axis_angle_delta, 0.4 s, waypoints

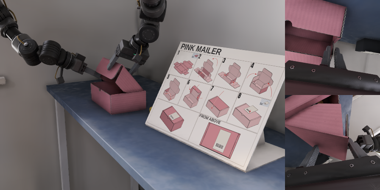R 554 29 145, -16 64 -75, -90 22 38, 81. L 541 174 108, 84 -22 -49, 25 97 1, 12. Base. Camera -247 -1058 406, 62 74 -26, 76 -64 -1

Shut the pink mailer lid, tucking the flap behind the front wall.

right position: -0.3 0.0 -0.8; rotation: -0.39 -0.92 -0.07 3.5; gripper: 7.8
left position: -1.9 3.1 2.3; rotation: -0.12 0.99 -0.05 10.5; gripper: 2.1
base: 0.0 0.0 0.0
